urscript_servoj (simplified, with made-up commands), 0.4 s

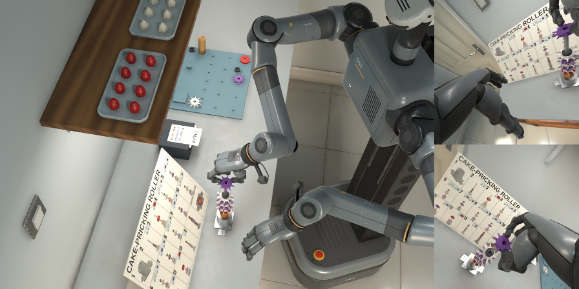R joints 95 24 -92 95 59 -88 119, 583 87 1062, 4 0 -100, 91 -42 4, 15, tips 17 24 108, 26 67 109, 6 44 65, -13 42 58. L joints 22 93 -35 131 50 -54 61, 530 300 1049, 1 0 -100, -100 0 -1, 96, tips 17 13 122, 29 -106 123, 6 -107 125, -18 -107 121. Torso joints 736. Base. Camera 841 835 2437, -16 -53 -83, -96 28 1
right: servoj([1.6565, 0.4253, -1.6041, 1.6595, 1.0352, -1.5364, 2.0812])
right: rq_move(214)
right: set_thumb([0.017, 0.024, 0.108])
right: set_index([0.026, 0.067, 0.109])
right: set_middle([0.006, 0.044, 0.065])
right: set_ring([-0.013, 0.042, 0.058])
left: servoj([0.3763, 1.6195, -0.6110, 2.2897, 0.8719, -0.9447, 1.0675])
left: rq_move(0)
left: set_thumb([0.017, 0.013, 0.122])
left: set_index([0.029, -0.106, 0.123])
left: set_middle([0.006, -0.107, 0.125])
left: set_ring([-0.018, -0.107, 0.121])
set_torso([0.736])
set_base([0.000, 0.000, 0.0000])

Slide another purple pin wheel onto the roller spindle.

right: servoj([1.6128, 0.3974, -1.6380, 1.6333, 0.9895, -1.5099, 2.1037])
right: rq_move(253)
right: set_thumb([0.017, 0.026, 0.107])
right: set_index([0.026, 0.062, 0.108])
right: set_middle([0.006, 0.044, 0.066])
left: servoj([0.3769, 1.6189, -0.6112, 2.2896, 0.8719, -0.9456, 1.0674])
set_base([0.000, 0.000, -0.0002])
